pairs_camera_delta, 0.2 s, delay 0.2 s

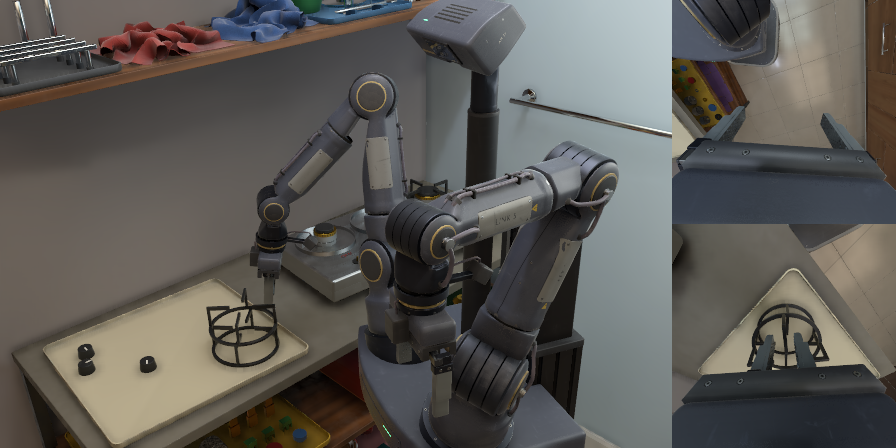R -151 159 1604, -8 90 44, -1 44 -90, 28. L 115 210 958, 5 90 44, 30 40 -86, 110. Base. Camera 1781, -5 -90 -44

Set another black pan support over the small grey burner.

R: position x=+1 y=+25 z=+12 rotation rx=+0.0 ry=-0.3 rz=-0.2 | L: position x=+0 y=+0 z=+0 rotation rx=-0.1 ry=+0.0 rz=+0.0 | base forward=+0 left=+0 turn_left=+0.0
